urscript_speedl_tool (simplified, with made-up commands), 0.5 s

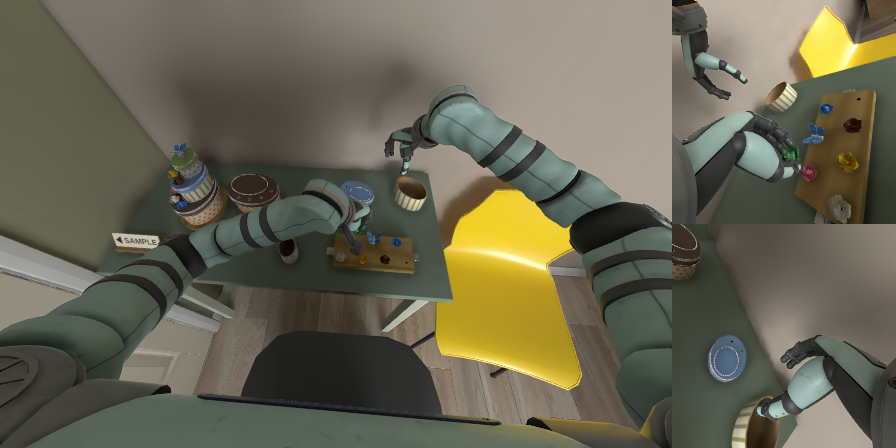R 150 397 446, 0 100 1, -36 0 93, 60, tips 13 3 105, 18 75 105, 3 76 105. L 47 464 286, 1 100 0, -63 1 -77, 17, tips 13 -25 104, 20 -54 105, 5 -55 105. Base. Head 4 51. Camera 569, -1 84 54, 100 1 0

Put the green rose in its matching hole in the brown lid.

right: speedl(in_tool([0.001, 0.000, 0.000, 0.00, 0.00, 0.00]), a=5)
right: rq_move(63)
right: set_thumb([0.000, 0.000, 0.000])
right: set_index([0.000, 0.000, 0.000])
right: set_middle([0.000, 0.000, 0.000])
left: speedl(in_tool([-0.220, 0.066, -0.014, -0.01, -0.01, -0.72]), a=5)
left: rq_move(249)
left: set_thumb([0.000, -0.004, 0.000])
left: set_index([-0.001, 0.003, 0.000])
left: set_middle([0.000, 0.002, -0.002])
set_base([0.000, 0.000, 0.000])
set_head([0.00, 0.00])
